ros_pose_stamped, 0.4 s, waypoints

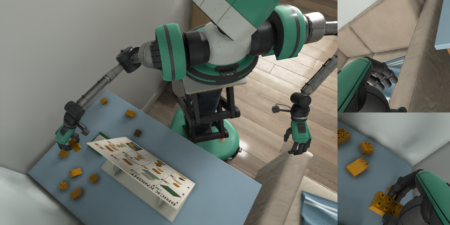R 145 -706 798, -1 -2 -100, 52 -86 1, 25, tips 15 27 124, 24 67 125, 6 67 125, -10 42 56, -22 41 51. L 352 268 814, 16 -3 -99, -98 9 -17, 46, tips 15 -17 124, 21 -77 125, 4 -78 125, -12 -78 122, -27 -80 109. Base. Camera 580 -282 1782, -46 5 -89, 18 98 -4
right_pose: {position: {x: 0.1447, y: -0.7061, z: 0.7976}, orientation: {x: 0.964, y: 0.267, z: -0.007, w: 0.009}}
right_gripper: {position: 0.0253}
right_thumb: {thumb_x: 0.0153, thumb_y: 0.0270, thumb_z: 0.1241}
right_index: {index_x: 0.0242, index_y: 0.0671, index_z: 0.1255}
right_middle: {middle_x: 0.0065, middle_y: 0.0674, middle_z: 0.1253}
right_ring: {ring_x: -0.0104, ring_y: 0.0418, ring_z: 0.0563}
right_little: {little_x: -0.0218, little_y: 0.0410, little_z: 0.0509}
left_pose: {position: {x: 0.3524, y: 0.2684, z: 0.8140}, orientation: {x: -0.673, y: 0.735, z: -0.067, w: 0.051}}
left_gripper: {position: 0.0456}
left_thumb: {thumb_x: 0.0149, thumb_y: -0.0168, thumb_z: 0.1242}
left_index: {index_x: 0.0209, index_y: -0.0772, index_z: 0.1254}
left_middle: {middle_x: 0.0041, middle_y: -0.0775, middle_z: 0.1249}
left_ring: {ring_x: -0.0124, ring_y: -0.0782, ring_z: 0.1217}
left_little: {little_x: -0.0275, little_y: -0.0797, little_z: 0.1093}
base: {forward: 0.0000, left: 0.0000, turn_left: 0.000}

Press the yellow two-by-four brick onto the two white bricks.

right_pose: {position: {x: 0.1405, y: -0.6106, z: 0.8101}, orientation: {x: 0.928, y: 0.373, z: -0.005, w: 0.003}}
right_gripper: {position: 0.0105}
right_thumb: {thumb_x: 0.0187, thumb_y: 0.0621, thumb_z: 0.1090}
right_index: {index_x: 0.0215, index_y: 0.0479, index_z: 0.1192}
right_middle: {middle_x: 0.0050, middle_y: 0.0488, middle_z: 0.1178}
right_ring: {ring_x: -0.0102, ring_y: 0.0417, ring_z: 0.0564}
right_little: {little_x: -0.0211, little_y: 0.0403, little_z: 0.0513}
left_pose: {position: {x: 0.3525, y: 0.2686, z: 0.8141}, orientation: {x: -0.673, y: 0.735, z: -0.067, w: 0.051}}
left_gripper: {position: 0.0458}
left_thumb: {thumb_x: 0.0148, thumb_y: -0.0165, thumb_z: 0.1243}
left_index: {index_x: 0.0209, index_y: -0.0777, index_z: 0.1251}
left_middle: {middle_x: 0.0041, middle_y: -0.0781, middle_z: 0.1252}
left_ring: {ring_x: -0.0124, ring_y: -0.0783, ring_z: 0.1216}
left_little: {little_x: -0.0274, little_y: -0.0797, little_z: 0.1093}
base: {forward: 0.0000, left: -0.0002, turn_left: 0.001}
